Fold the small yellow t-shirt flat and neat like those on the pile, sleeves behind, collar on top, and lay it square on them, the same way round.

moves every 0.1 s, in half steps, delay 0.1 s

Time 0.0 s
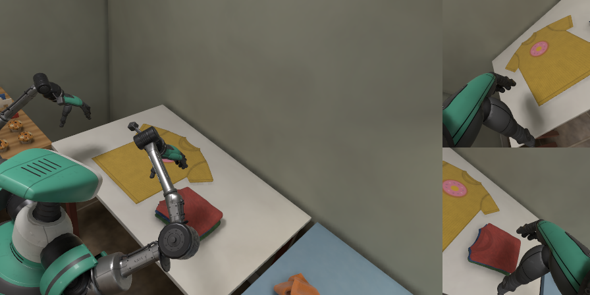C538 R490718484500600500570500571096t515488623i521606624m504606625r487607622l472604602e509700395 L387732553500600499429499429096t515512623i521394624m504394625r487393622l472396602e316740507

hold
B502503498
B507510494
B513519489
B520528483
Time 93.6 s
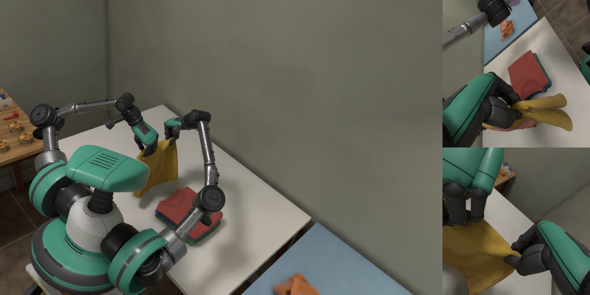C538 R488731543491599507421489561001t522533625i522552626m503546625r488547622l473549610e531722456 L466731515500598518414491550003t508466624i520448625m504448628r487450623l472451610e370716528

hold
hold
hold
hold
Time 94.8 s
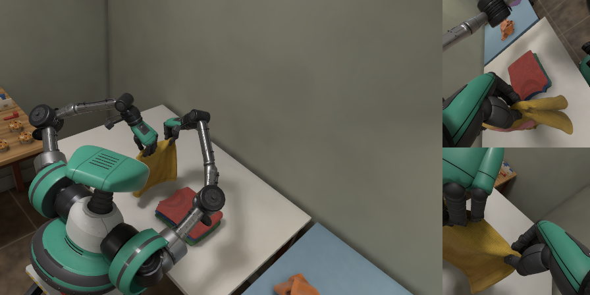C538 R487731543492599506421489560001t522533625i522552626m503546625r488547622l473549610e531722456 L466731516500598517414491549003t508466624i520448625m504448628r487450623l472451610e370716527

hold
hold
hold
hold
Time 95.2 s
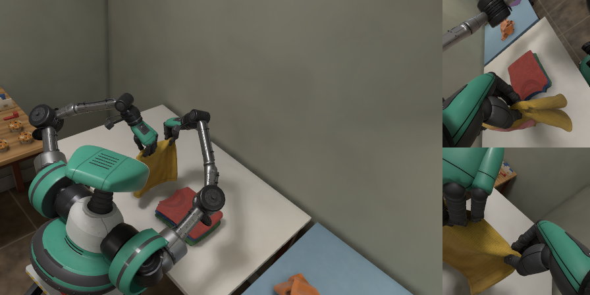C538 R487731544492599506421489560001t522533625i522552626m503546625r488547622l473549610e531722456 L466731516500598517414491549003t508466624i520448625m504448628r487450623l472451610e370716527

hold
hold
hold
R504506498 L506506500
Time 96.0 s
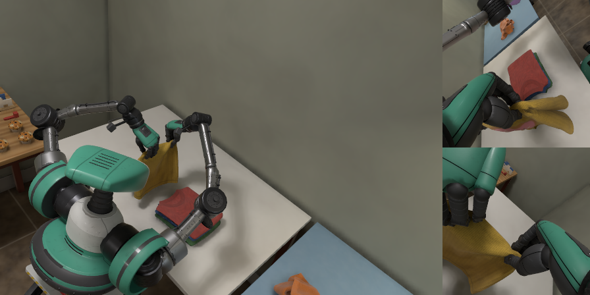C538 R489734543491599507421489561001t522533625i521552626m503546625r488547622l473549610e532724455 L468734515500598518414491550003t508466624i520448625m504448628r487450623l472451610e371717528

R522516490 L522516494
R522514490500500502500 L524514492
R524512488 L524510490502500502500
R528508486502500502500 L526508488
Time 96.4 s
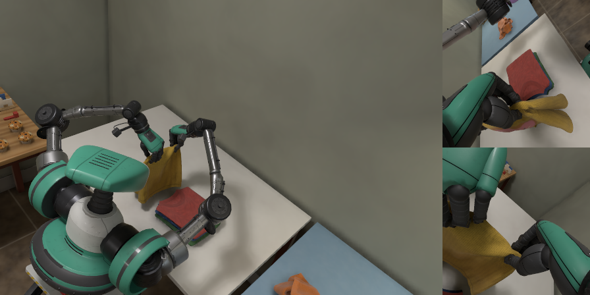C538 R494738541490599508422487561001t522533625i522552626m503546625r488547622l473549610e537728452 L473738514499598518414490550003t508466624i520448625m504448628r487450623l472451610e375716529

R530506482504500504500 L530506484502500502500
R532506480 L532506480
R532506480502500504500 L532506478502500502500e532480502
R530506480502500504500 L532506478502500502500
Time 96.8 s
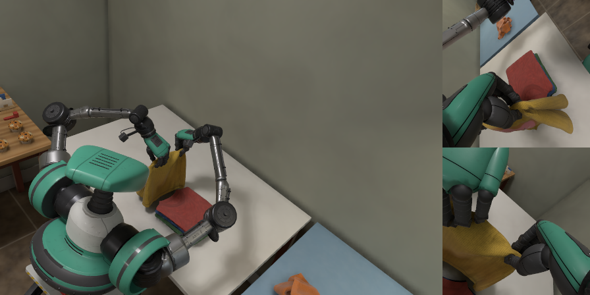C538 R500739537488599510422485561001t522534625i522552626m503546625r488547622l473549610e542731447 L479739510497598520414488550003t508466624i520448625m504448628r487450623l472451610e381714531

R530506480502500504500e524508474 L530506478502500502500
R528506478502500504500 L528506478502500502500
R528506478 L528506478502500502500
R526508480502500504500 L526508480502500502500
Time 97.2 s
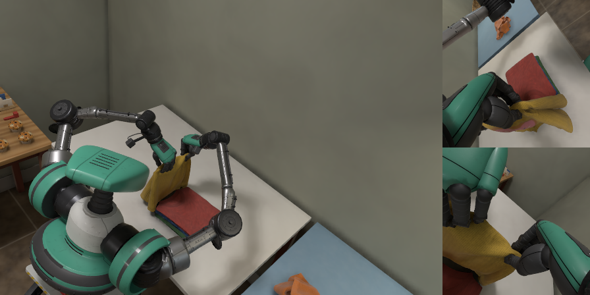C538 R506741533485598512423481561001t522534625i522552626m503546625r488547622l473549610e547734442 L485741506496598521415485550003t508466624i520448625m504448628r487450623l472451610e388710531

R526506480 L524508480502500502500
R524508482502500502500 L522508480
R520506482502500502500 L522506482502500502500
R518506482502500504500 L520506484
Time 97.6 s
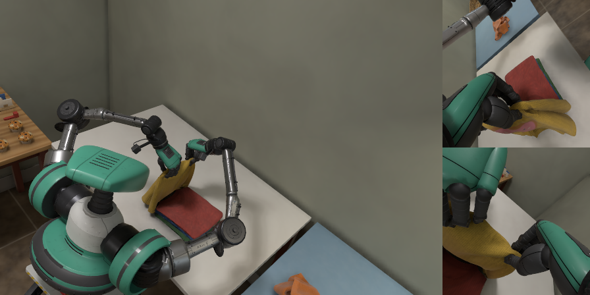C538 R512743529483598513423478561001t522534625i522552626m503547625r488547622l473549610e551737437 L490743501494597523415483550003t508466624i520448625m504448628r487450623l472451610e395708531

R518506484 L518506484
R516506486502500502500 L514506484502500502500e516488496
R512504488 L512504488e516486494
L508500492
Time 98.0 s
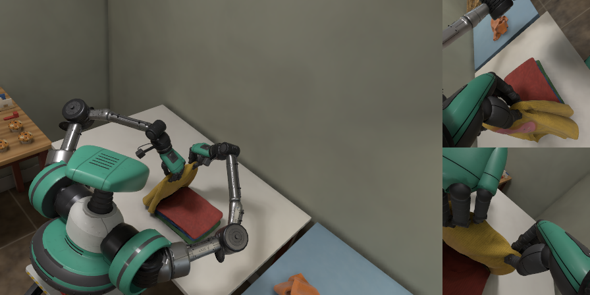C538 R515744525481597515424476560001t522534625i522552626m503547625r488547622l473549610e553740432 L494744498493597524415481550003t508466624i520448625m504448628r487450623l472451610e400707530

R502500496
hold
hold
R500498500
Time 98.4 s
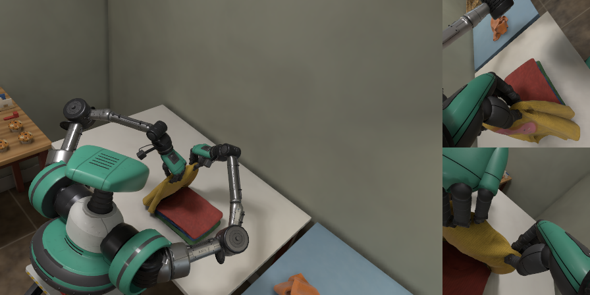C538 R516744525481597515424476560001t522534625i522552626m503547625r488547622l473549610e554740431 L495744498493597524415481550003t508466624i520448625m504448628r487450623l472451610e401706530

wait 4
R504504494500500502500 L504504494
R512510488502500502500 L512508488500500502500
R518514484502500502500 L516512484502500504500
R518514482502500502500 L518514484
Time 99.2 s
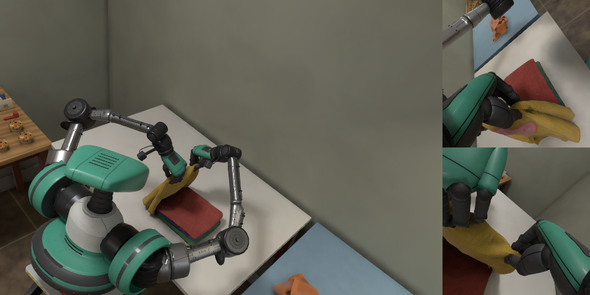C538 R517745524480597515424475560001t522534625i522552626m503547625r488547622l473549610e555741430 L496745497492597524415481550003t508466624i520448625m504448628r487450623l472451610e403705530

R518516482502500502500 L518516482502500502500
R520518482502500504500 L520518480502500502500
R522520480 L522520478502500502500
R524522478502498504500 L524522478502500502500
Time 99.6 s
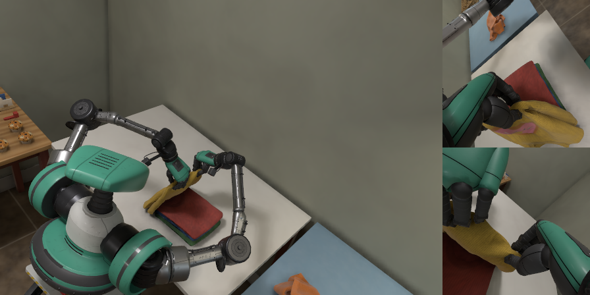C538 R521749520479596517425473560001t522534625i522552626m503547625r488547622l473549610e557745425 L499749493490596526416478550003t508466624i520449625m504448628r487450623l472451610e409705529

R524522478e510510468 L524522478502500502500
R524524478502500502500 L524524478502500504500
R524524476502500504500 L524524476502500504500e534488486
R526526476502500504500 L526526476504500502500e534490486
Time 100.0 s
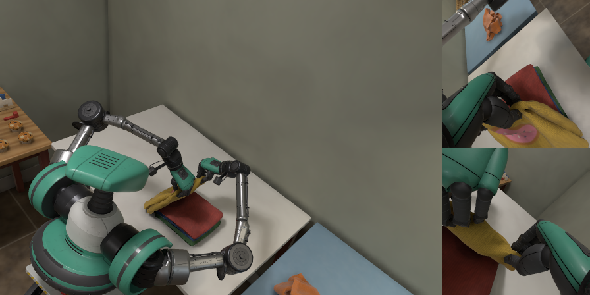C538 R526754515477595518425470559000t522534625i522553626m503547626r488547622l473549610e558748418 L504754488488596527417475549003t508466624i520449625m504448628r487450623l472451610e416704527

R526526478504500504500 L526526476504500502500
R524528478504500506500 L524528476502500504500
R524530478504500506500 L524530478502500504500
R524528478502500504500 L524530478504500504500
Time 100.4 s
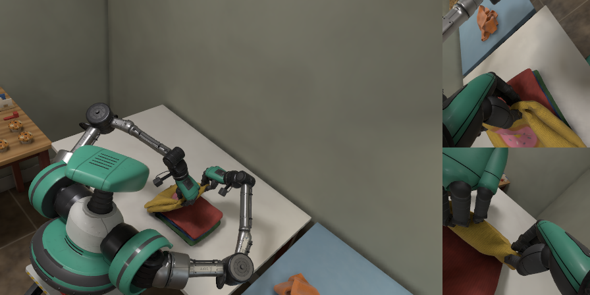C538 R531760510473594521426466558000t522534625i522553626m503547626r488547622l473549610e559752411 L510760483485595529417472549003t508466624i520449625m504448628r487450623l472451610e424703524

R524528478502500504500 L524528478
R524528478504500504500 L524528478504500502500
R522528480504500504500 L524528478504500504500
R522526480502500504500 L524526478502498504500
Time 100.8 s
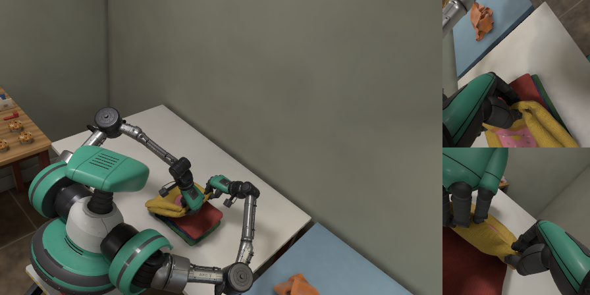C538 R536766506470593523427462557000t522534625i522553626m503547626r488547622l473549610e560755404 L515766479483593532418469548002t508466624i520449625m504448628r487450623l472451610e433704521

R522524480502500506500 L522524480502500504500e532500480
R522524480504500504500 L520524482504500504500
R522522482504500504500 L520522482
R520522482 L520520482502500502500
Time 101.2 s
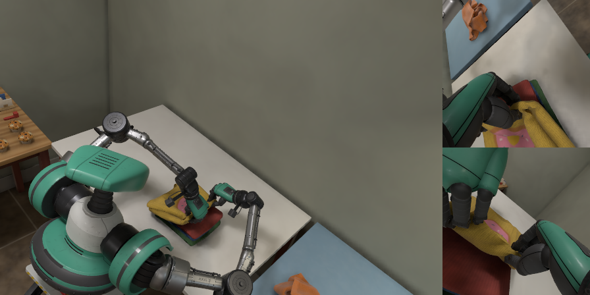C538 R541772502467591526429458556000t522535625i522553626m503547626r488547622l473549610e559758399 L519772475480592534419465547002t508466624i520449624m504448627r487451623l472451610e440705516

R518520484502500504500 L518518484502500502500
R516518486 L516518486502500502500
R514516488502500502500 L514516486502500502500
R512512490 L512512488502500502500e520514490
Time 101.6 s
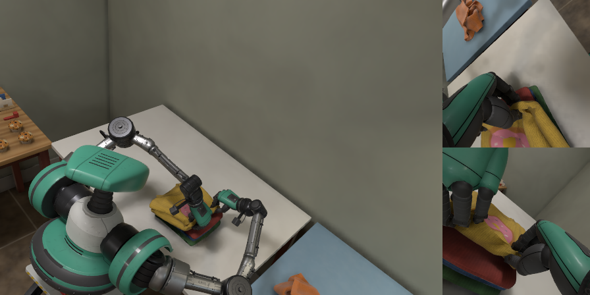C538 R545776498465590528430456556000t522535625i522553626m503547626r488547622l473549610e559759396 L523776471478591535420463546002t508466624i520449624m504448627r487451623l472451610e446707513

R508508492e502496492 L506506494e512512496
R504506496 L502502498
hold
hold
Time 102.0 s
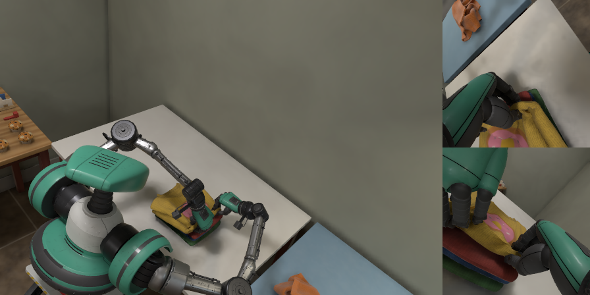C538 R546777497465589528430455555001t522535625i522553627m503547626r488547622l473549610e559759394 L525778470477590536420462546002t508466624i520449624m504448627r487450623l472451610e448709511

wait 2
L502502500
hold
L502500500
hold
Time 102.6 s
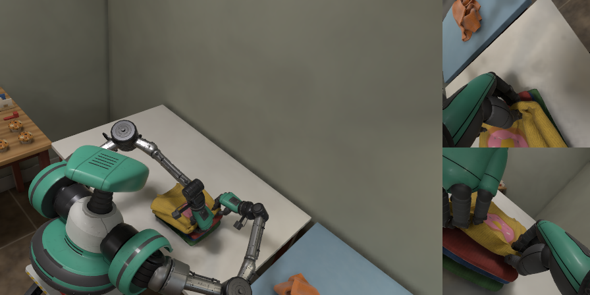C538 R546777497465589529430455555001t522535625i522553627m503547626r488547622l473549610e559759394 L525778470478591536420462546002t508466624i520449624m504448627r487450623l472451610e449709512

hold
hold
R504504496502500504500 L504500498502500504500
R508504494504500508500 L508502494504500506500e520512488
R512504492504500508500 L510502492506500508500e522518488
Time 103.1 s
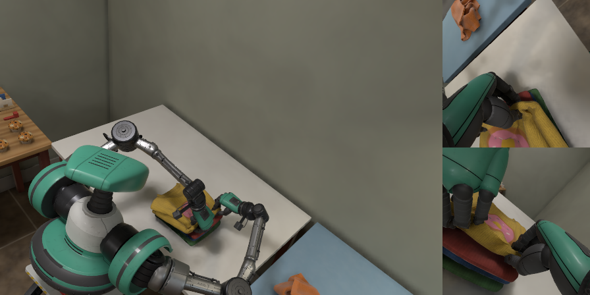C538 R546777497463588530431452554001t522535625i522553627m503547626r488547622l473549610e559759394 L525778469476590537421460546002t508466624i520449624m504448627r487451623l472451610e449709511

R510502492506500508500 L510500492506500508500e522520488
R508504494506500508500 L508502494506500508500e522516486
R508504494506500508500 L508502494506500508500e518516484
R510500494506500508500 L510500494506500506500e522514482
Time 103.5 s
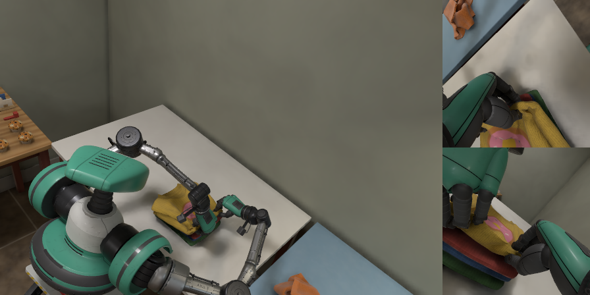C538 R548777495458584534434446552001t522535625i522554627m502548626r488547622l473549610e558761392 L527778468471587541423454544002t509466624i520449624m504448627r487451623l472451610e454713508

R508502492504500508500 L508500494506500506500e518512484
R504502496502500506500 L504500496
hold
hold
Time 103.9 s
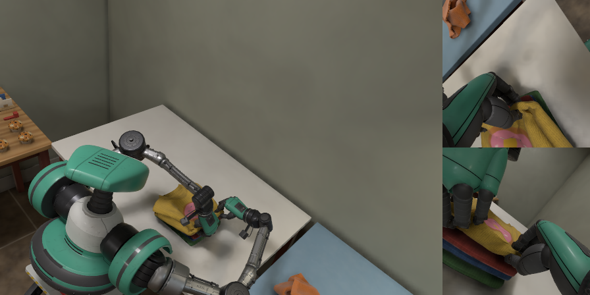C538 R549777494454581536437441550001t522535625i522554627m502548626r488547622l473549610e558762391 L528778467468584544425450542002t509466625i520449624m504448627r487451623l472451610e457715505

hold
L500500500500500502500
Rt499541479r500501500l500501500 Lt511456477
R500500500t497528487i498484493m502499496r499509501l498507501 L502500498t509469487i500507496m501505495r499494501l498492501
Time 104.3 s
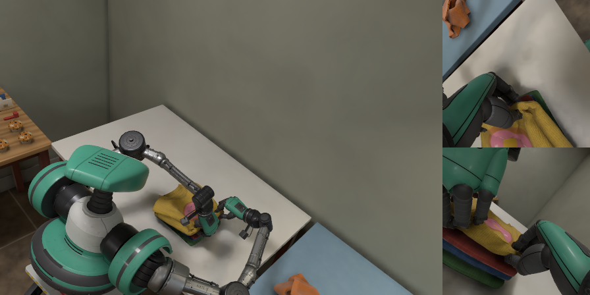C538 R549777494454581536437441550001t522535625i522554627m502548626r488547622l473549610e558762391 L528778467468584544425449543002t509466625i520449624m504448627r487451623l472451610e457716505

R502500498t494500498i500510500m500520501r498524502l497521502 Lt507498498i501485501m500484500r499476502l497481502e506512500
R502498498502500502500t493477501i500527500m500531501r499532500l500533500 L502498498502500502500t506520500i501470501m500475499r499469499l500469500
Rt493471501i499524499m501525500r501522499 Lt506528501i501473501m500474499r500475499
Rt497476500i499520497m501515498r502509498 Lt502525500i501481499m500483498r502489498l502486498
